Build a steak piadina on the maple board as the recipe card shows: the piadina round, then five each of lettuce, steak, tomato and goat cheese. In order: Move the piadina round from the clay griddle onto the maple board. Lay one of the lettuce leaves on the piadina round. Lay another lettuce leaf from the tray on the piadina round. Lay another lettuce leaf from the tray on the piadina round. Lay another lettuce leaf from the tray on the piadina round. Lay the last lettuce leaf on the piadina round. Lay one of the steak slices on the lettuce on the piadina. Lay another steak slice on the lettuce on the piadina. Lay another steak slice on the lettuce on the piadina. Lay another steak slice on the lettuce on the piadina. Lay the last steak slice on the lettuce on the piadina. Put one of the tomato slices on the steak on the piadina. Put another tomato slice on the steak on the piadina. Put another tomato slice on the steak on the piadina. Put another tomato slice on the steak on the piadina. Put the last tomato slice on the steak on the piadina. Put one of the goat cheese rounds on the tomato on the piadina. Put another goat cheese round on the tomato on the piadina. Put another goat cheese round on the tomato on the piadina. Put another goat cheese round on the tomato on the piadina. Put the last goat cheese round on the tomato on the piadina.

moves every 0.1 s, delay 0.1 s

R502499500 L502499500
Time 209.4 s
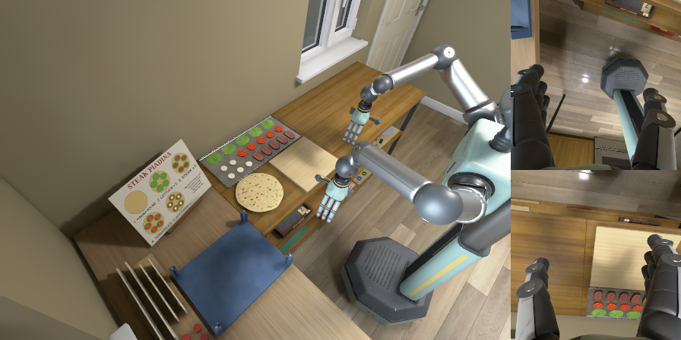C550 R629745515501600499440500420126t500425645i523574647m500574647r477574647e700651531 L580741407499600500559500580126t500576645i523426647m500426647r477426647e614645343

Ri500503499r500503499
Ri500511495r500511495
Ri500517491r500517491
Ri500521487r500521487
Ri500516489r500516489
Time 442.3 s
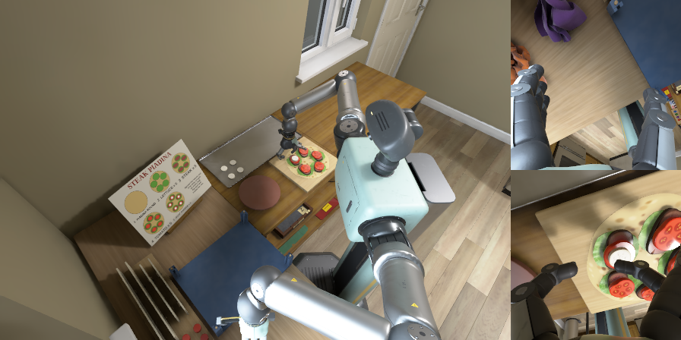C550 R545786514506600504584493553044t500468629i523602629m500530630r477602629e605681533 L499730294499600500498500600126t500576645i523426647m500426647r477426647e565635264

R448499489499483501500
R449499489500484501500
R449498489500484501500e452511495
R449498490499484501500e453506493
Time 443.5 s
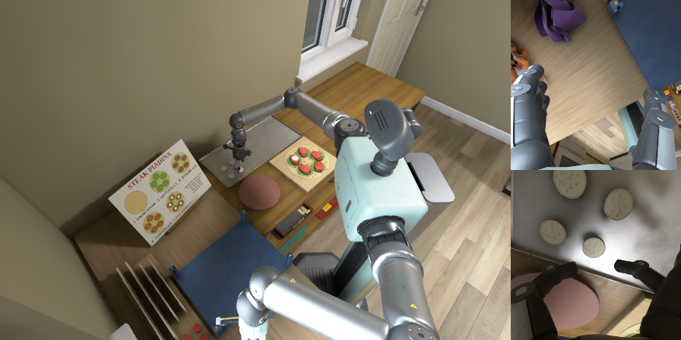C550 R482794502502600502532497595044t500468629i523602629m500530630r477602629e548695521 L499731294499600500498500600126t500576645i523426647m500426647r477426647e565634264

R501512500
R502503500
hold
hold
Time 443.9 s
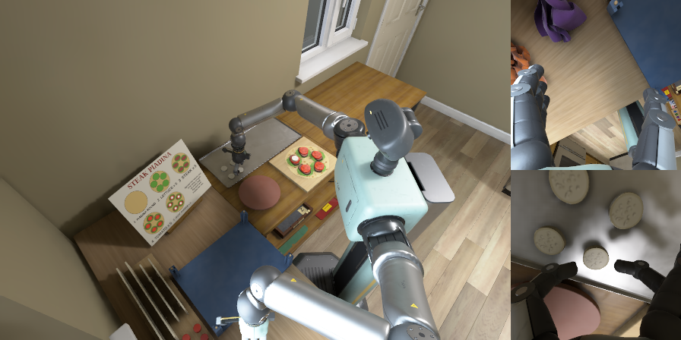C550 R482799502501600502532498595044t500468629i523602629m500530630r477602629e546698519 L499730294499600500498500600126t500576645i523426647m500426647r477426647e565634264

R502506499
R503513499500499500500
R502513499
R501509500
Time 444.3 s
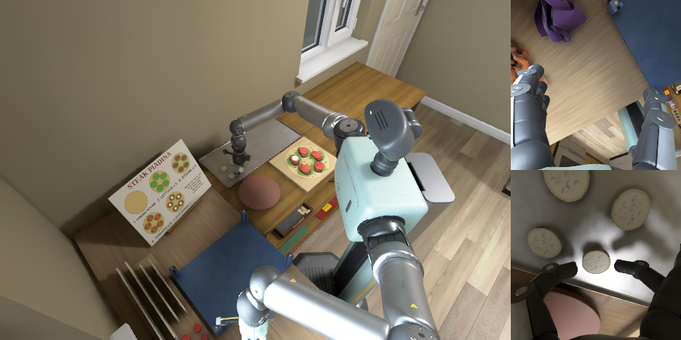C550 R483803502501600502531498595044t500468629i523602629m500530630r477602629e546699519 L499731294499600500498500600126t500576645i523426647m500426647r477426647e565634264

R501505500
hold
hold
hold
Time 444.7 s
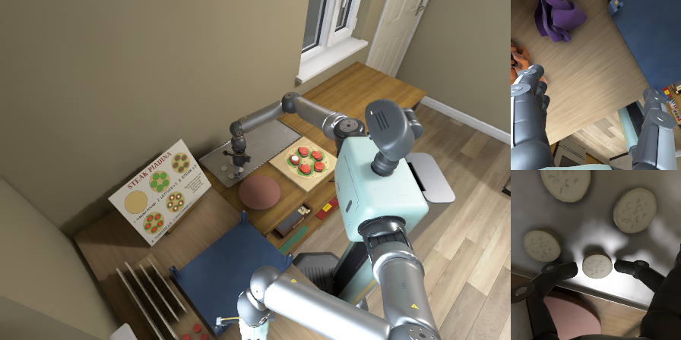C550 R482804502501600502531498595043t500469628i523602629m500530630r477602629e545700518 L499731294499600500498500600126t500576645i523426647m500426647r477426647e565634264

Rt500503501m500499500
Rt500506501m500495501
Rt500509501m500492501
Rt500510500m500489500
Rt500500501i500498501m500499499r500498502
Rt500499500i500496503m500499499r500496504
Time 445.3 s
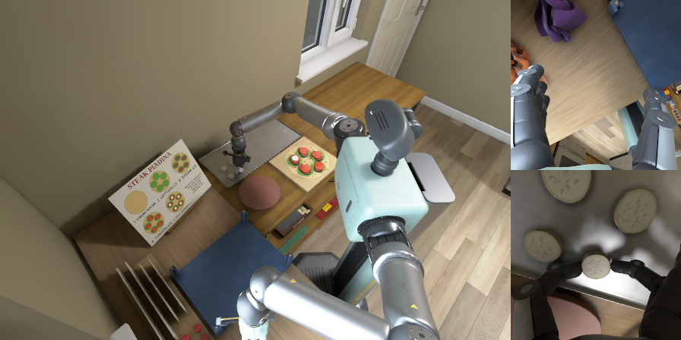C550 R482804502501600502531498595032t500475629i523602629m500525631r477602629e545700518 L499731294499600500498500600126t500576645i523426647m500426647r477426647e565634264

Rt500499500i500495504m500499499r500495504
Ri500498502
Ri500498502
Ri500497502r500497502
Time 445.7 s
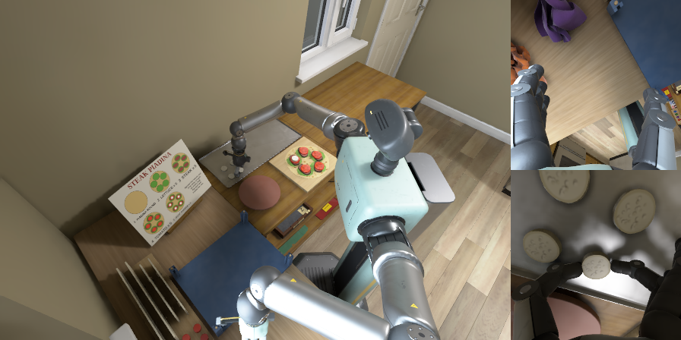C550 R482805502501600502531498595033t500475628i523598633m500525630r477598633e545700518 L499731294499600500498500600126t500576645i523426647m500426647r477426647e565634264

hold
R502500500i500497502
R502497500r500498502
R502494500
R502491500
R501485500
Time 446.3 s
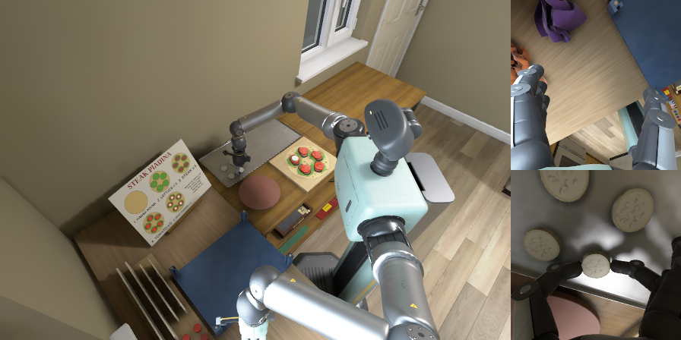C550 R483804502501600502531498595033t500474629i523595635m500525630r477596635e546699519 L499731294499600500498500600126t500576645i523426647m500426647r477426647e565634264

R502479499
R507472499500501501500
R515467499501502500500
R529470499501504500500
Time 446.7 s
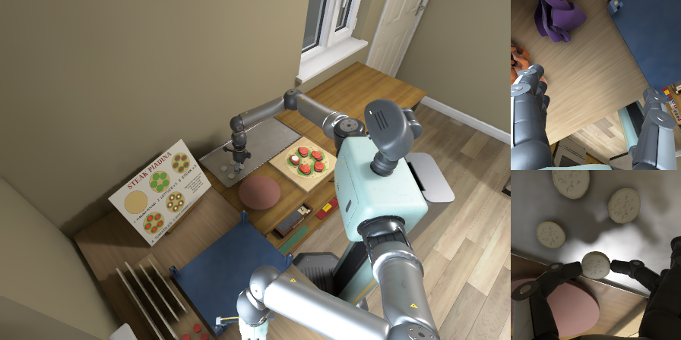C550 R484795502500600502532498595033t500474629i523595635m500525630r477595635e548696521 L499731294499600500498500600126t500576645i523426647m500426647r477426647e565634264

R542479499500505500500
R550489499500506499500
R552497498501507499500
R553500498501508499500
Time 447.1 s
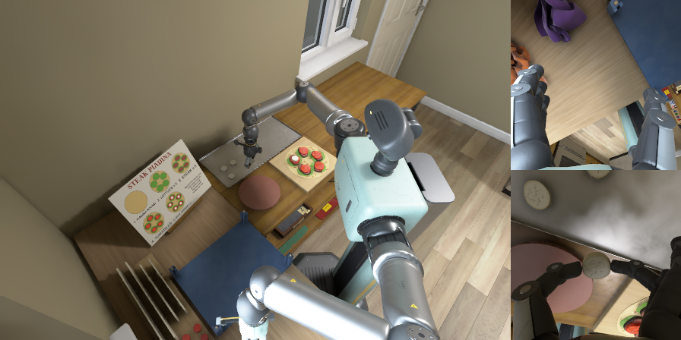C550 R500785501501600503538497592033t500474629i523595635m500525630r477595635e562691528 L499730294499600500498500600126t500576645i523426647m500426647r477426647e565634264

R553500498500507499500
R552500498500507499500
R554500498501507499500
R553499498501507499500
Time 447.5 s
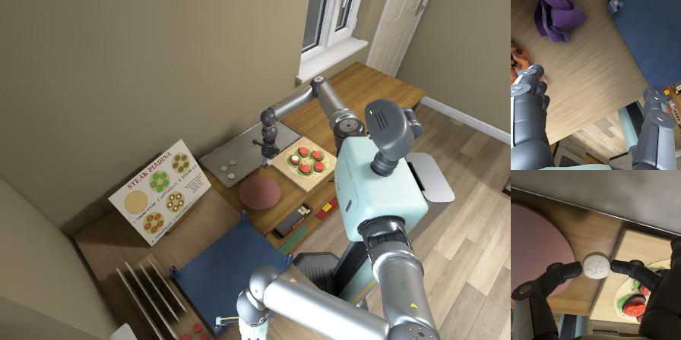C550 R523786501502600504549495587033t500474629i523595635m500525630r477595635e580688533 L499731294499600500498500600126t500576645i523426647m500426647r477426647e565634264

R554499498500507499500e541489502
R554500498500507499500e543489500
R554500498501507499500e545489497
R552501498501507500500
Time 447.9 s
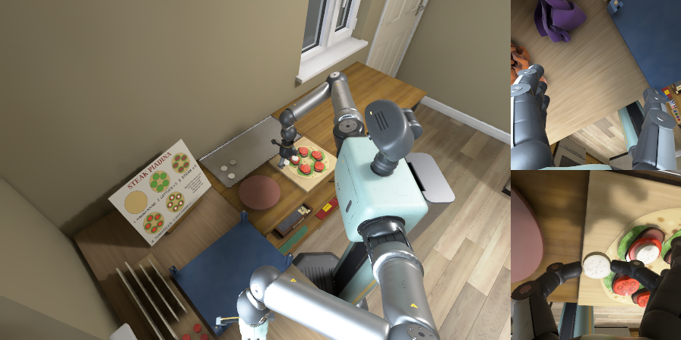C550 R547785500504600505558494581033t500474629i523595635m500525630r477595635e599683533 L499731294499600500498500600126t500576645i523426647m500426647r477426647e565634264

R549505498500506499500
R541510498500505499500
R530515499500504499500
R516516500
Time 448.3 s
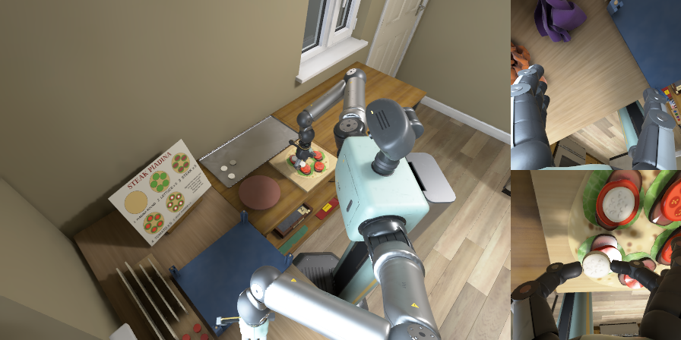C550 R568788499505600506565492575033t500474629i523595635m500525630r477595635e615677530 L499730294499600500498500600126t500576645i523426647m500426647r477426647e564634264

R506514500
R501508500
R501502500
hold
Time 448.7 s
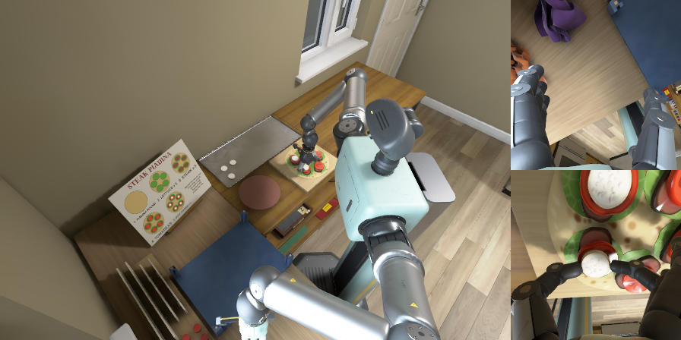C550 R572794499506600506567492574033t500474629i523595635m500525630r477595635e615677530 L499731294499600500498500600126t500576645i523426647m500426647r477426647e564634264

hold
hold
hold
Rt500499500i500502499m500499500r500502499
Rt500497500i500505497m500503500r500505496
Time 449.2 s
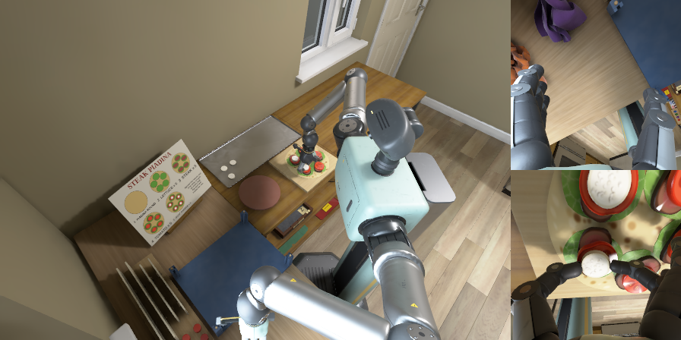C550 R572794499506600506567492574033t500474629i523595635m500525630r477595635e615677530 L499731294499600500498500600126t500576645i523426647m500426647r477426647e564634264

Rt500495500i500507495m500505500r500507494
R501500499t500495500m500505500
hold
Rt500498500i500501499
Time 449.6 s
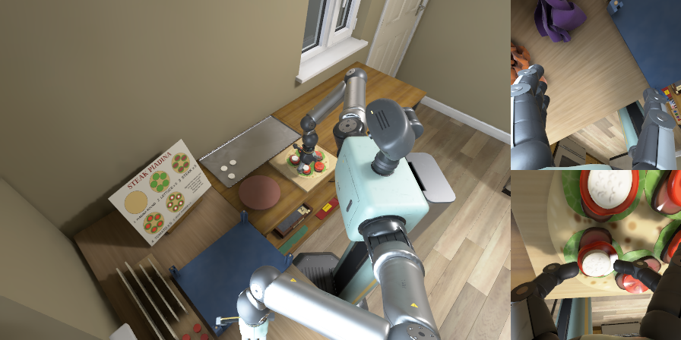C550 R572794499506600506567492574042t500470629i523602630m500529630r477602630e615677530 L499730294499600500498500600126t500576645i523426647m500426647r477426647e564634264

hold
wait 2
R501499500
R501497500
R501494500
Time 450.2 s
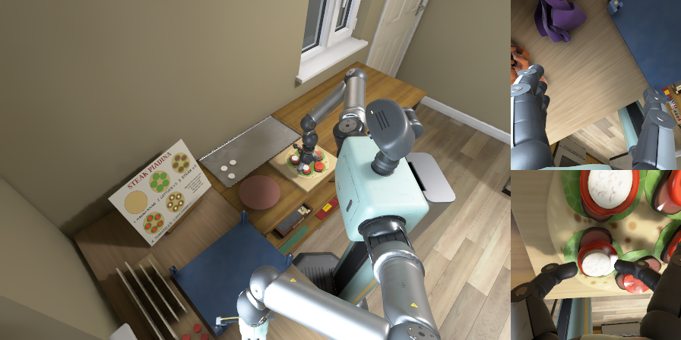C550 R572794499506600506567492574044t500468629i523601630m500530630r477603629e615677530 L499731294499600500498500600126t500576645i523426647m500426647r477426647e564634264

R501489500i500502498e507500498
R500486500e510500497
R494486500
R486488502500498500500
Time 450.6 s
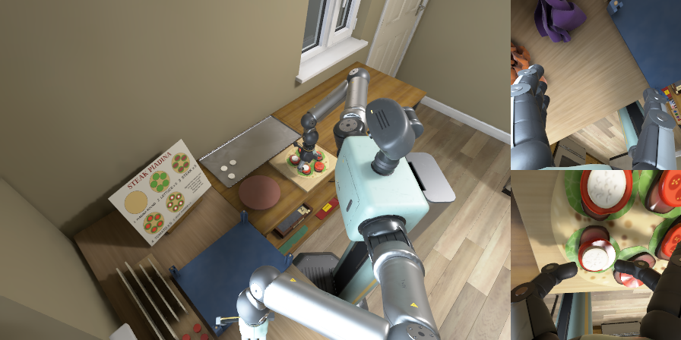C550 R571790499505600506567492574044t500468629i523601631m500530630r477603629e618676529 L499731294499600500498500600126t500576645i523426647m500426647r477426647e564634264

R472491504500496501500
R461495507500496501500
R454498508500495500500
R450499508500494500500
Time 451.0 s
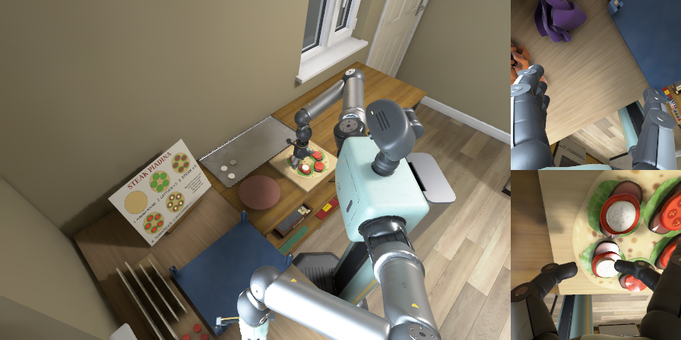C550 R560786501504600506563493577044t500468629i523601631m500530630r477603629e611679531 L499730294499600500498500600126t500576645i523426647m500426647r477426647e564634264

R448499508499494501500
R448499508499494501500
R449499508500493501500
R449498508500493501500
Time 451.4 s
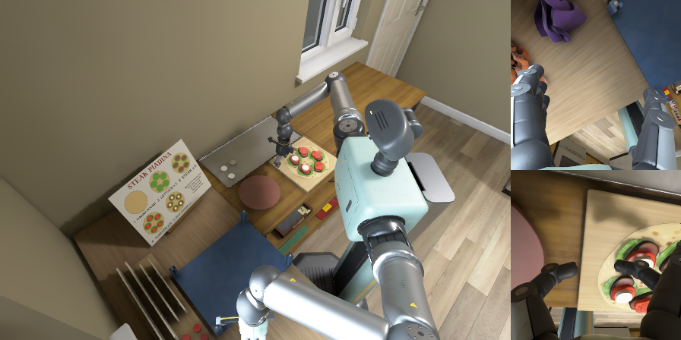C550 R537786505504600505556494583044t500468629i523601631m500530630r477603629e592684534 L499731294499600500498500600126t500576645i523426647m500426647r477426647e564634264

R449498508500494501500
R449499508499494501500
R448499508499494501500e457507491
R448498508500494501500e456506488
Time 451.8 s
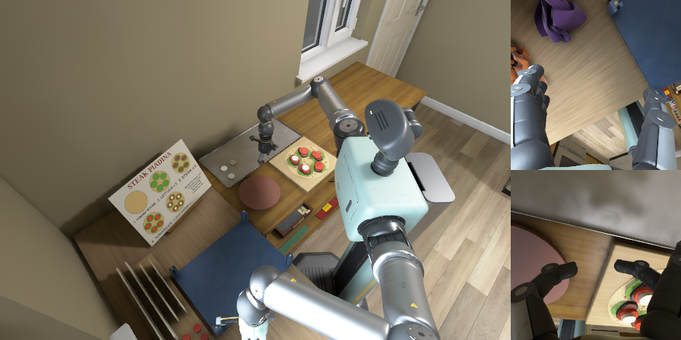C550 R514786509502600504547496588044t500468629i523601631m500530630r477603629e575689532 L499731294499600500498500600126t500576645i523426647m500426647r477426647e565634264

R449498508500494501500e458505486
R449500508500494501500
R450502508500494501500e457502480
R451506507500494501500e455498476
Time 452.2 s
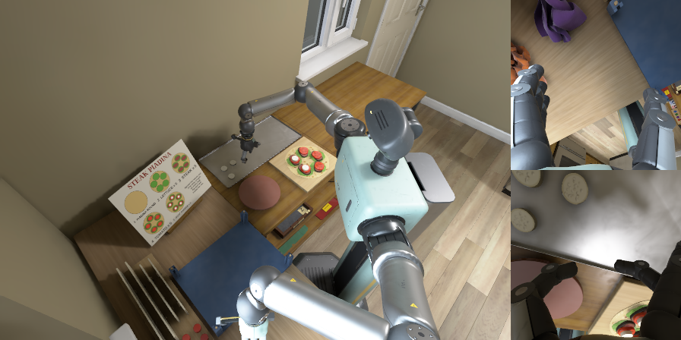C550 R490786513502600503539497592044t500468629i523601631m500530630r477603629e557692526 L499731294499600500498500600126t500576645i523426647m500426647r477426647e565634264

R460514506500495501500e458498475
R471524505500496501500e465503476
R486527503e478508483
R496523501e489510490
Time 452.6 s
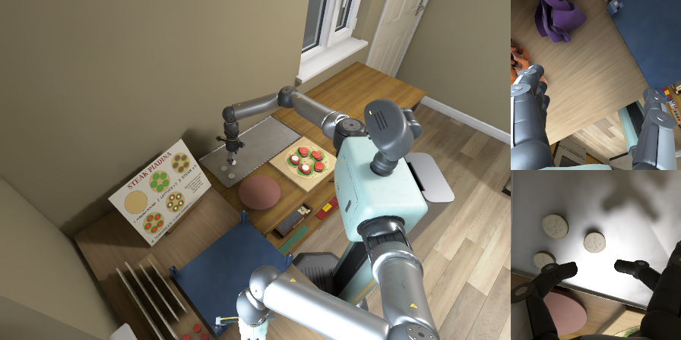C550 R472793515501600502532498595044t500468629i523601631m500530630r477603629e539691516 L499730294499600500498500600126t500576645i523426647m500426647r477426647e565634264

R502512500
hold
R502500500
hold
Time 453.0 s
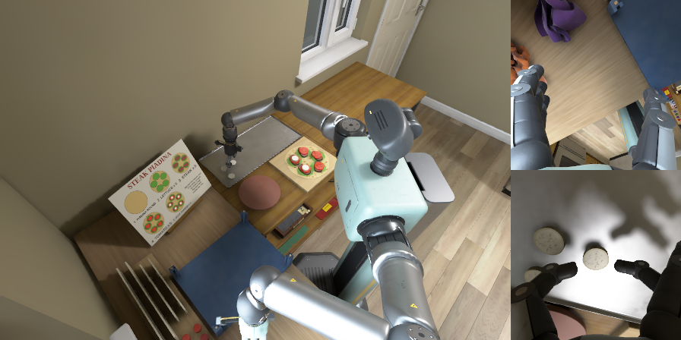C550 R471799516500600502531498595044t500468629i523601631m500530630r477603629e537694513 L499730294499600500498500600126t500576645i523426647m500426647r477426647e565634264

R501501499
R502506498
R503511499
R503512499
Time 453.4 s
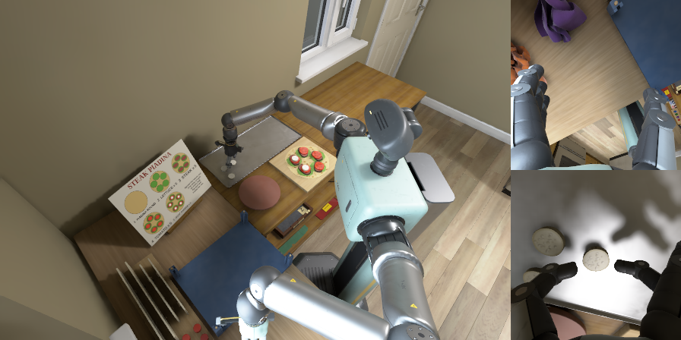C550 R471801516500600502531498595044t500468629i523601631m500530630r477603629e537695513 L499731294499600500498500600126t500576645i523426647m500426647r477426647e565634264

R503510499
R501505499500500500500
R501503500
hold
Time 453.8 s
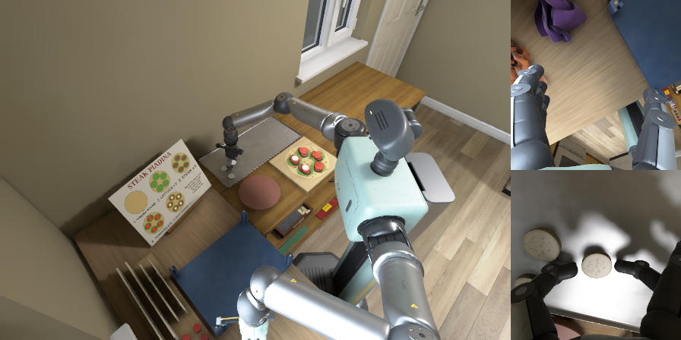C550 R472805515500600502531498595044t500469628i523601631m500530630r477603629e536696512 L499730294499600500498500600126t500576645i523426647m500426647r477426647e565634264

hold
Rt500504501i500502498m500497501
Rt500507501m500493501
Rt500511501m500490501
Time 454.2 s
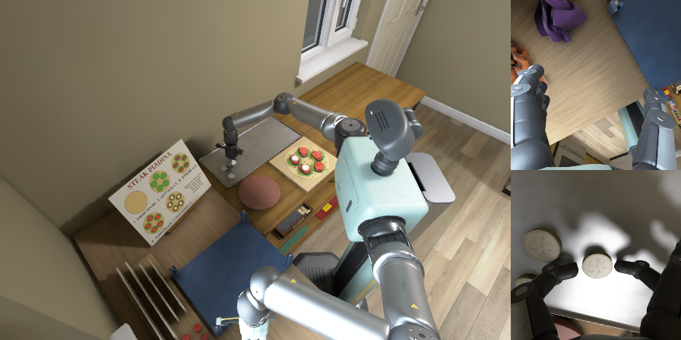C550 R471805515500600502531498595042t500470628i523601631m500529630r477603629e536697512 L499731294499600500498500600126t500576645i523426647m500426647r477426647e565634264

Rt500505501m500495501
Rt500499501i500501499m500499500r500497502
Rt500499500i500499500r500496504
Ri500499501m500499499r500495504
Rm500499500r500496504
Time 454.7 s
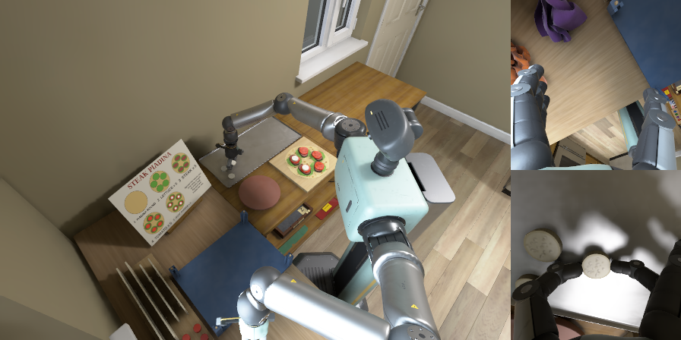C550 R471805515500600502531498595032t500475628i523599632m500525630r477600631e536697512 L499731294499600500498500600126t500576645i523426647m500426647r477426647e565634264

hold
Ri500499500r500497502
R502501501r500499500
R502500501r500499501
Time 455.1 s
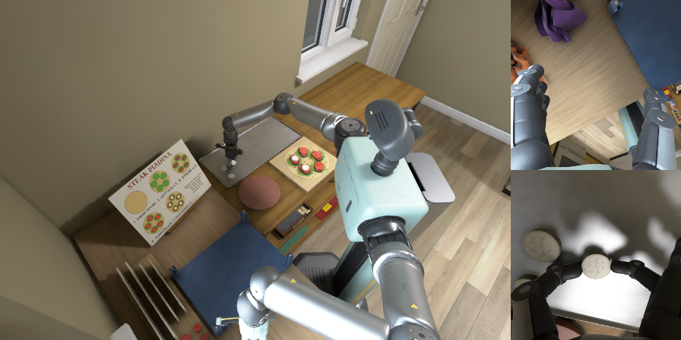C550 R471805515500600502531498595033t500474627i523599632m500525630r477598633e536697512 L499731294499600500498500600126t500576645i523426647m500426647r477426647e565634264

R502497500i500497503m500498500r500497502
R502493500
R501487500r500498501
R501482500t500501500i500501499r500499501
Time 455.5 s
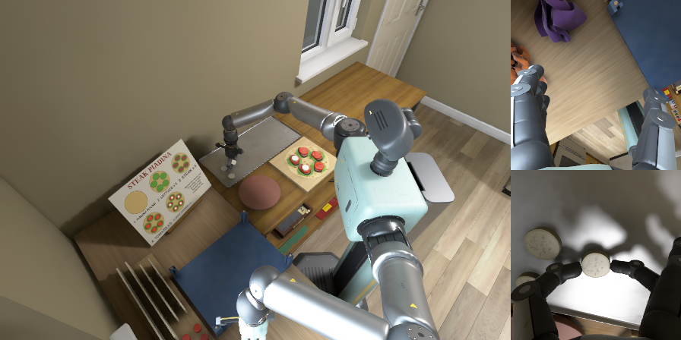C550 R472803516501600502531498595033t500474628i523597634m500525630r477595635e537696513 L499731294499600500498500600126t500576645i523426647m500426647r477426647e565634264

R505475500500501500500
R510467501
R522467503500503499500
R537474506500505499500
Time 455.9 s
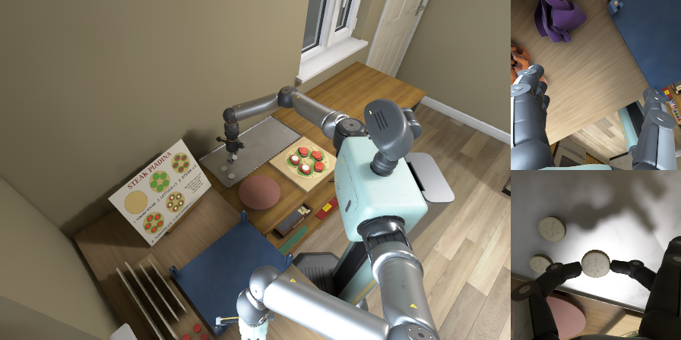C550 R474791516500600502533498594033t500474629i523595635m500525630r477595635e541691517 L499731294499600500498500600126t500576645i523426647m500426647r477426647e565634264

R548484509501507500500
R552493509501508500500
R553498509500508499500
R553500509500507499500
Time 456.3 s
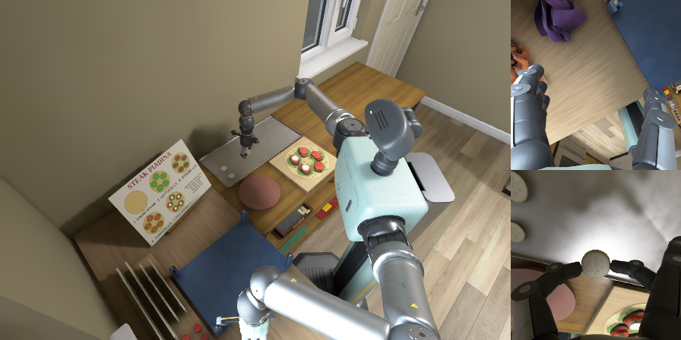C550 R495785520501600503543496590033t500474629i523595635m500525630r477595636e559688527 L499730294499600500498500600126t500576645i523426647m500426647r477426647e565634264

R553500508501507499500
R554500508501508499500
R554500509500508499500
R553499509500508499500
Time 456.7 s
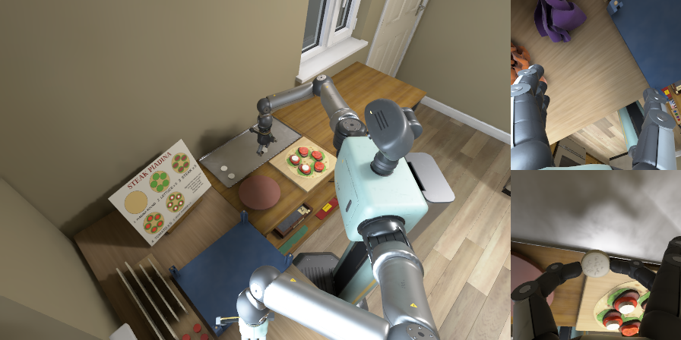C550 R519786524503600504553495585033t500474629i523595635m500525630r477595636e581687533 L499730294499600500498500600126t500576645i523426647m500426647r477426647e565634264

R553499508501508499500e548500500 Le498500501
R554500508501508499500e549498498
R553500508500508500500e546489494 Le498500501
R554500509500508499500e543482492
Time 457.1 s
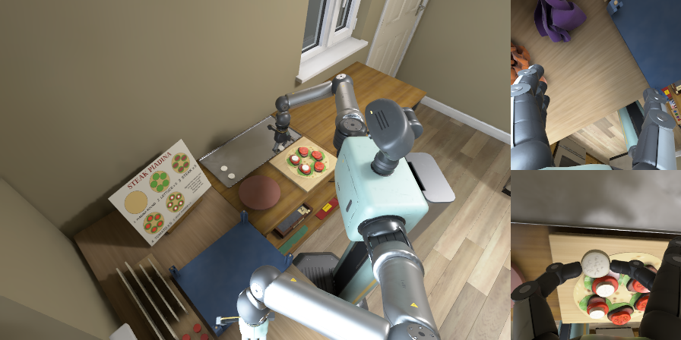C550 R542786528504600505563494577033t500474629i523595635m500525630r477595636e603686533 L499730294499600500498500600126t500576645i523426647m500426647r477426647e565634264

R554500509500507499500
R552501508500507499500
R546506507501507499500
R536513506501505500500e526496489
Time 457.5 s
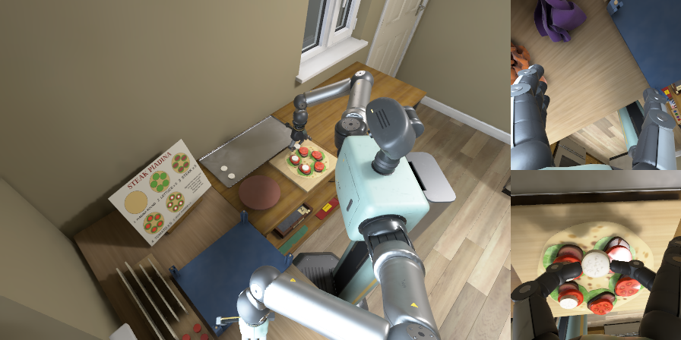C550 R565786532506600505571493570033t500474629i523595635m500525630r477595636e622679528 L499731294499600500498500600126t500576645i523426647m500426647r477426647e564634264

R524517504500503500500e513502494
R511515501500502500500
R503511500
hold
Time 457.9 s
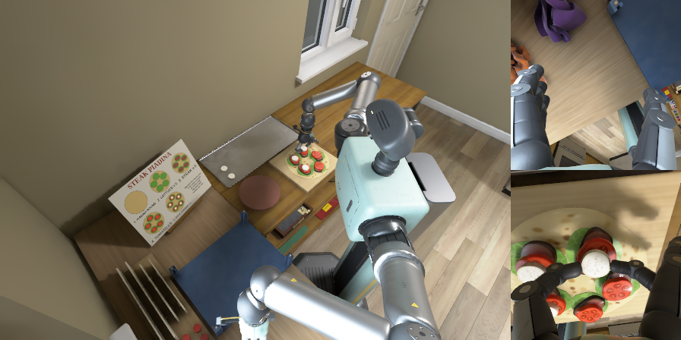C550 R573793533506600505575492566033t500474629i523595635m500525630r477595636e629678525 L499730294499600500498500600126t500576645i523426647m500426647r477426647e564634264

hold
hold
hold
hold
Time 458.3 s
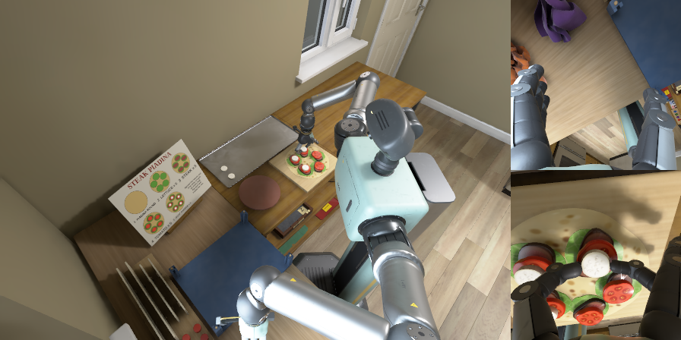C550 R573794533506600505575492566033t500474629i523595635m500525630r477595636e629679525 L499730294499600500498500600126t500576645i523426647m500426647r477426647e564634264

Ri500504497r500501499
Rt500498500m500501500r500504497
R501500500t500496500i500504497m500504500r500507494
Rt500495500i500504496m500505500r500507494
Ri500504496
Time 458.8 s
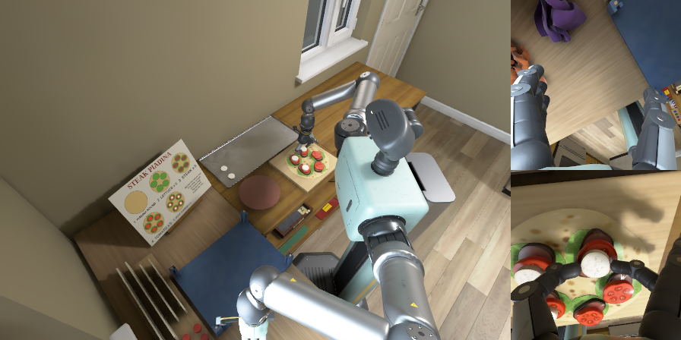C550 R573794533506600505575492566036t500472629i523598633m500526630r477598633e628679525 L499730294499600500498500600126t500576645i523426647m500426647r477426647e564634264

hold
hold
hold
hold
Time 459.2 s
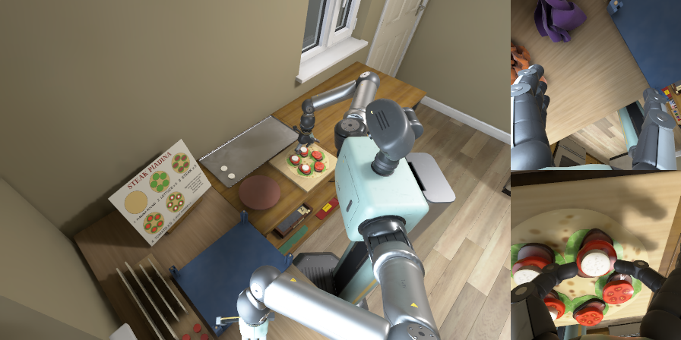C550 R573794533506600505575492566043t500469628i523602629m500530630r477602629e628679525 L499730294499600500498500600126t500576645i523426647m500426647r477426647e564634264

hold
R501498499
R501495499
R501491499
R501488499
R498486498500499500500
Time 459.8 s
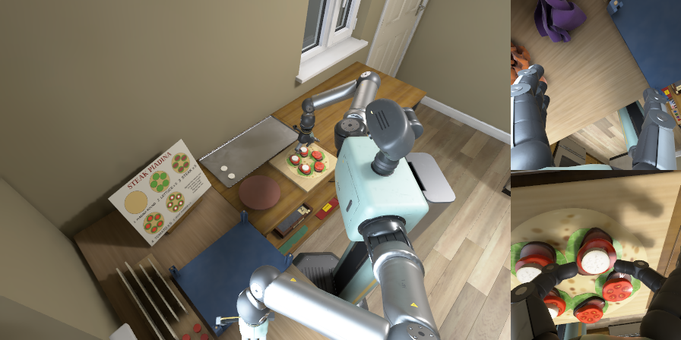C550 R573792533506600505575492566043t500469629i523602629m500530630r477603629e629678525 L499730294499600500498500600126t500576645i523426647m500426647r477426647e564634264

R492486496500498500500
R481489492500497500500e488504506
R470493487500495500500e476507511
R461496483500493500500e465509514
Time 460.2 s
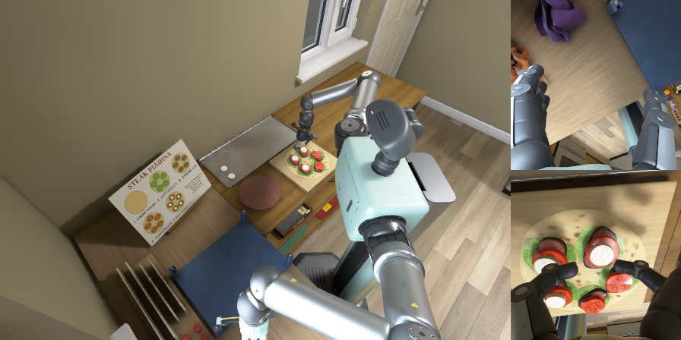C550 R569787531506600505573492568043t500469629i523602629m500530630r477603629e628678526 L499730294499600500498500600126t500576645i523426647m500426647r477426647e564634264

R455498481499492500500e458512514
R452499480499492501500
R454499480500492501500
R454499480500491501500
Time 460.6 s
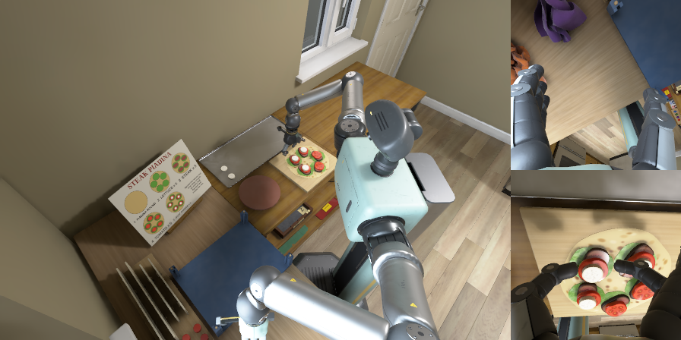C550 R549786523505600505564493576043t500469629i523602629m500530630r477603629e611682532 L499731294499600500498500600126t500576645i523426647m500426647r477426647e565635264

R453499479499491501500
R452499479499492501500
R452499480499492500500
R453499480500491500500e449507495
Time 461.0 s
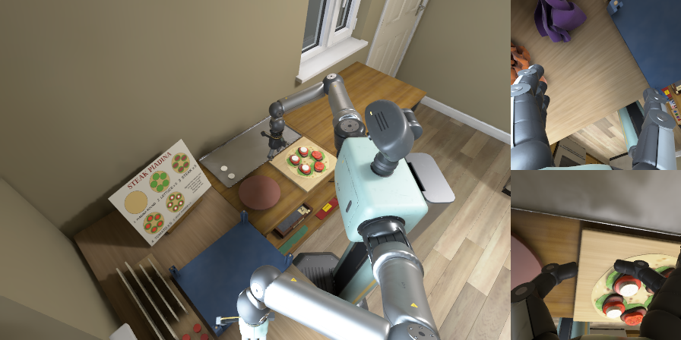C550 R528786515503600504554495584043t500469629i523602629m500530630r477603629e589686534 L499730294499600500498500600126t500576645i523426647m500426647r477426647e565635264

R453498480500491501500e451504492
R453498480499492501500
R453499480499492501500
R453499479500491501500
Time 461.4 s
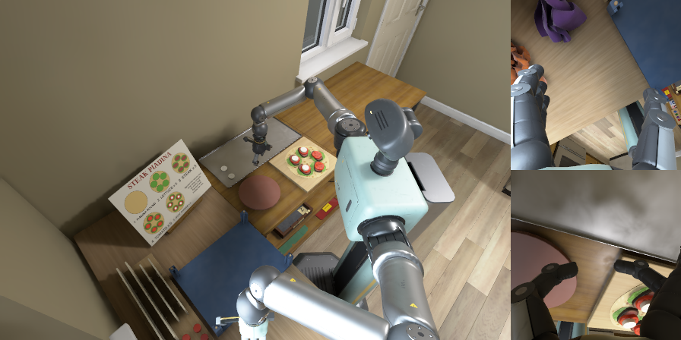C550 R507786506502600503542496590043t500469629i523602629m500530630r477603629e568689530 L499731294499600500498500600126t500576645i523426647m500426647r477426647e565634264

R454499479500491501500
R453500479499492501500e453497476
R454503480499492500500e454495472
R459509483500493501500
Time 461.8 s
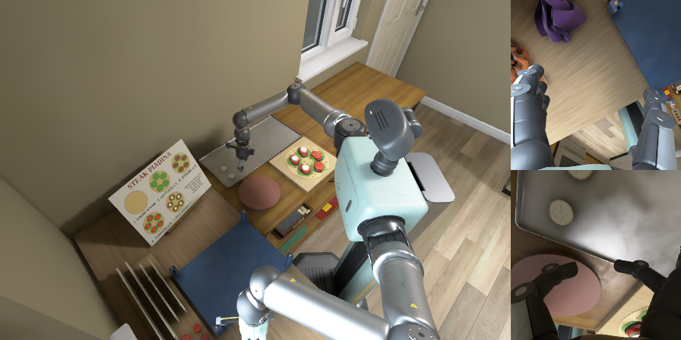C550 R485787497502600502530497595043t500469629i523602629m500530630r477603629e548690521 L499731294499600500498500600126t500576645i523426647m500426647r477426647e565634264

R470521487500495501500
R481527492500496501500
R493525497
R500517499
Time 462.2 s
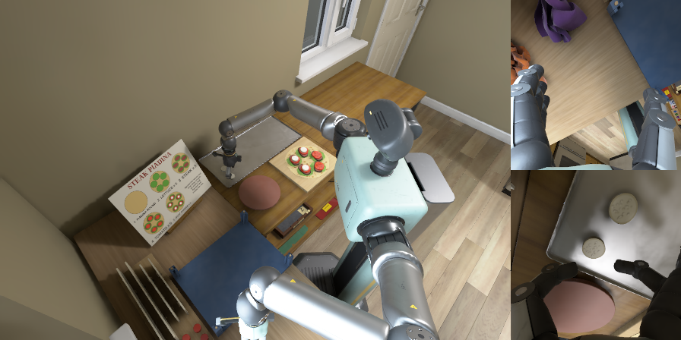C550 R471795491501600502521498598043t500469629i523602629m500530630r477603629e534693511 L499731294499600500498500600126t500576645i523426647m500426647r477426647e565634264

R502507500
hold
hold
R502506500
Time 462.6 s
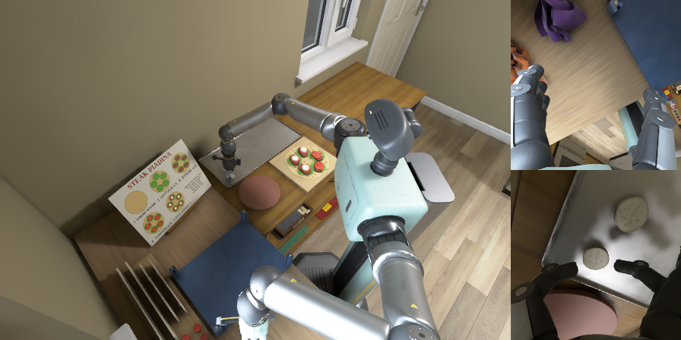C550 R470799491501600502521498598043t500469629i523602629m500530630r477603629e533695510 L499730294499600500498500600126t500576645i523426647m500426647r477426647e565634264

R502513500
R502513500
R502509500
R502505500
